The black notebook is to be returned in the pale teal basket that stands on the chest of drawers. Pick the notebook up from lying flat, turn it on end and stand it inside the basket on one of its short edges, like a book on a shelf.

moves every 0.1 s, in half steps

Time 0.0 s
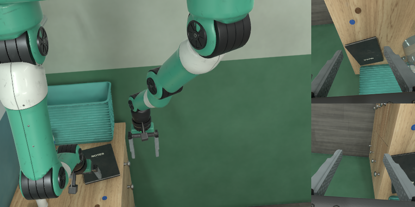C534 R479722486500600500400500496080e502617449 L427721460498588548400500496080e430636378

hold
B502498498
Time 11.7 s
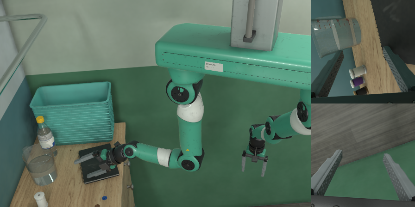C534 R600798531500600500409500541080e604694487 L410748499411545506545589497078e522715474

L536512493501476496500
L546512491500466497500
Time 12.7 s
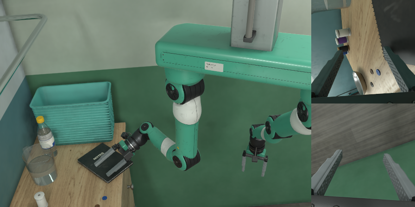C534 R600798531500600500409500541080e604694487 L432748496422545456539589522078e518715476

L568510491500454497500
L561508493500458497500
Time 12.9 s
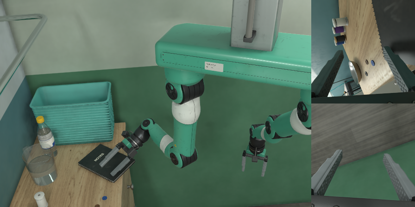C534 R600798531500600500409500541080e604694487 L437748496428545447536589527078e515715479

L549508494500466497500
L537508496503476497500
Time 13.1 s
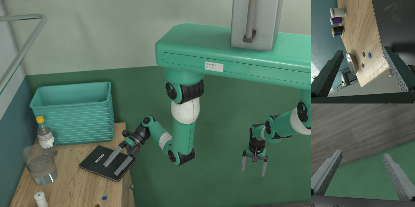C534 R600798531500600500409500541080e604694487 L441748495434545440533589530079e514714482

L524510495503486497500
hold
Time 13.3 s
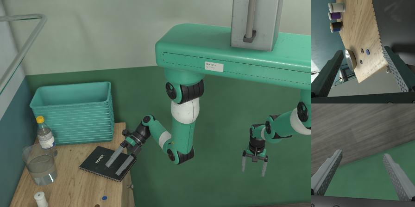C534 R600798531500600500409500541080e604694487 L442748495436545438532589532079e513714483

L508508497500496497500
hold
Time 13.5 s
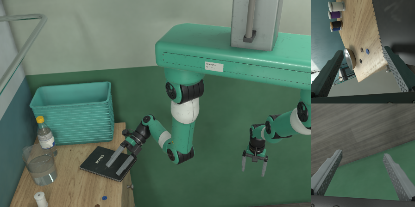C534 R600798531500600500409500541080e604694487 L442748495436545438532589532079e513714483

hold
hold
L503496497501500499460
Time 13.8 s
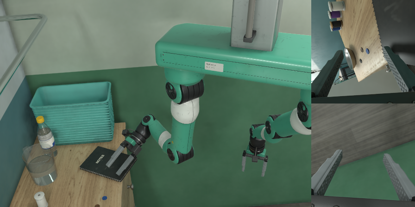C534 R600798531500600500409500541080e604694487 L442748495436545438532589532079e513714484

L506492500500500497460
L517492505499506501460
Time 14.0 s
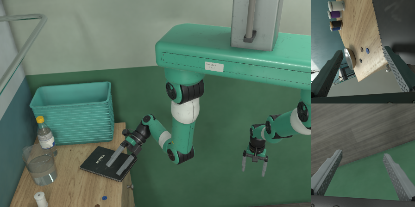C534 R600798531500600500409500541080e604694487 L443748495437546438533589532075e513714483

L529492516496514504461
L543496524493524510500
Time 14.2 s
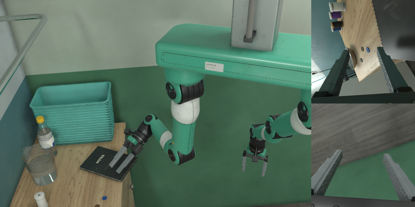C534 R600798531500600500409500541080e604694487 L445747496434545439533589531046e514715482

L556500530491532513500
L559504533489536515500
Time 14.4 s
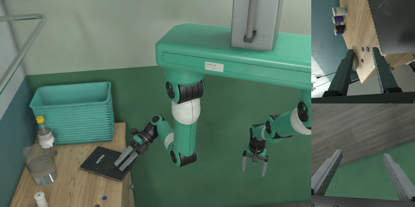C534 R600798531500600500409500541080e604694487 L449747498428541444532591526036e516715479

L558508531489536515500
L554516530489536515500
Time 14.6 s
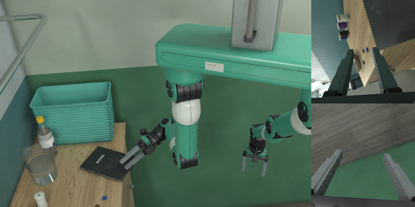C534 R600798531500600500409500541080e604694487 L454747501421536451530593519036e517715475

L549522526489536515500
L543532524488536513500
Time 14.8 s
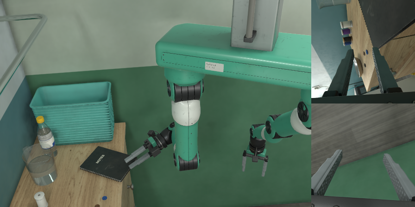C534 R600798531500600500409500541080e604694487 L458749504414531459528595513036e518715473

L535542521488538513500
L526554519489538512500
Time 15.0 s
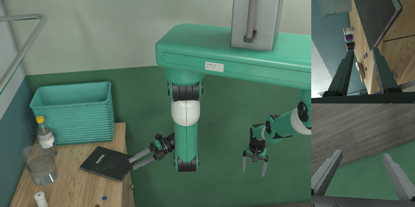C534 R600798531500600500409500541080e604694487 L462752506409526467525597507036e517715471

L519562515491536513500
L510562509493530510500
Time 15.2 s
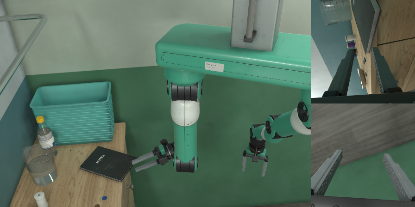C534 R600798531500600500409500541080e604694487 L463757507405521476522598502036e516715471

L505552507493524507500
L502534504
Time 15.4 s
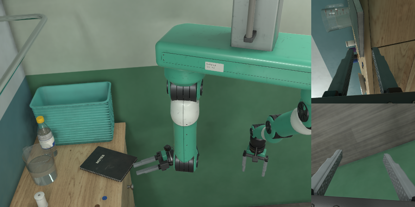C534 R600798531500600500409500541080e604694487 L464762508403518483518598498036e516715472

L500518503
L500508500500502500500
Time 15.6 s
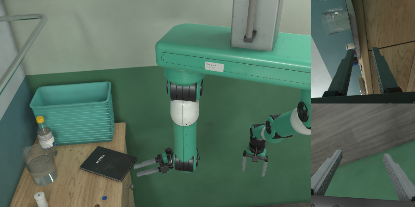C534 R600798531500600500409500541080e604694487 L464764508403517486518598496036e516715472

hold
hold
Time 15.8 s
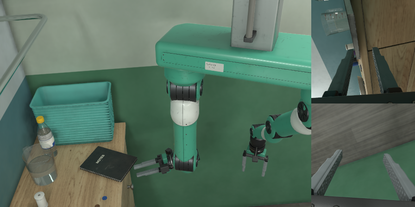C534 R600798531500600500409500541080e604694487 L464764508402517486518598497036e516715472

L500500500
L493496502502500504500
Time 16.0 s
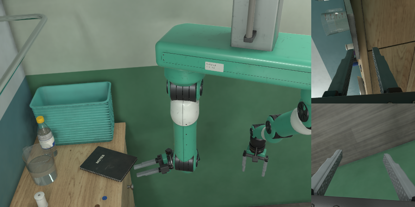C534 R600798531500600500409500541080e604694487 L464764508402517486518598497036e516715472

L480492507503500514500
L468488508504500522500
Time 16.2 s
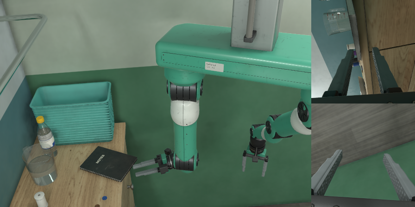C534 R600798531500600500409500541080e604694487 L462763508402513486514599498036e517715473

L459486512504500525500
L458486510504500522500
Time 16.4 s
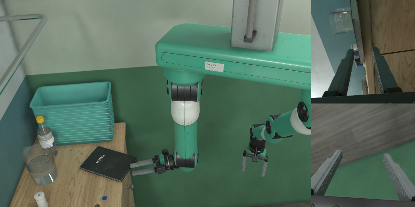C534 R600798531500600500409500541080e604694487 L459762509401506486506600499036e517715477

L462490509502500515500
L471494506502500510500
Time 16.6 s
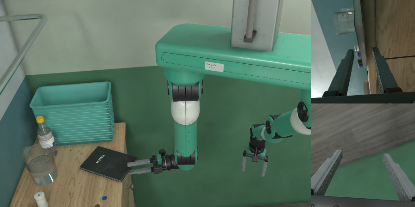C534 R600798531500600500409500541080e604694487 L455761510401501486502600499036e517715480

L480498504
hold
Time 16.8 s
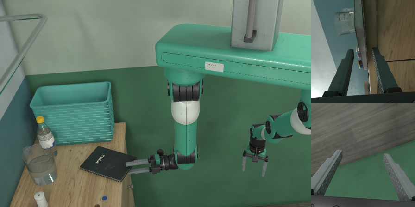C534 R600798531500600500409500541080e604694487 L454761510401500486500600500036e517715482

hold
hold
hold
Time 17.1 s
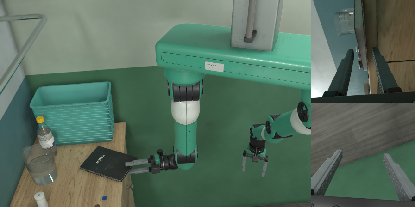C534 R600798531500600500409500541080e604694487 L454761510401500486500600500036e517715482

L500500500500500500464
hold
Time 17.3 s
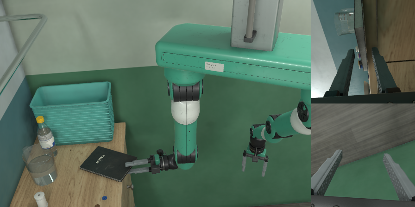C534 R600798531500600500409500541080e604694487 L454761510401500486500600500026e517715482

hold
hold
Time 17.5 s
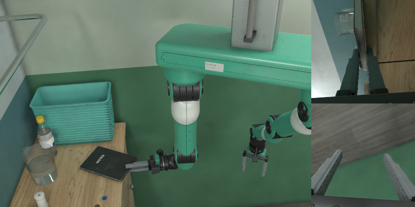C534 R600798531500600500409500541080e604694487 L454761510401500486500600500013e517715482

hold
hold
L501494499
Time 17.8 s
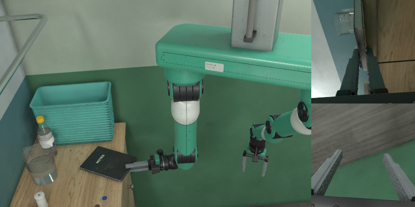C534 R600798531500600500409500541080e604694487 L454761510401500486500600500013e517715482

L503482497500496500500
L505462494501490501500
